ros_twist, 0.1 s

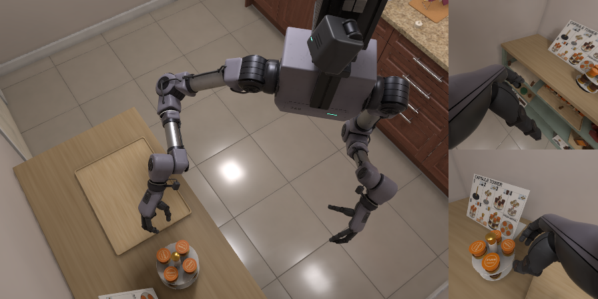R 484 -456 233, 27 38 -88, 82 -58 0, 42, tips 14 18 124, 23 75 125, 5 75 125, -11 41 66, -27 38 59. L 357 142 208, -2 -72 -69, -95 -20 23, 96, tips 15 12 123, 26 -105 124, 5 -106 125, -16 -106 122, -40 -102 103. Base. Camera 928 -177 1614, -49 -7 -87, -18 98 2

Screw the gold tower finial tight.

finished: true
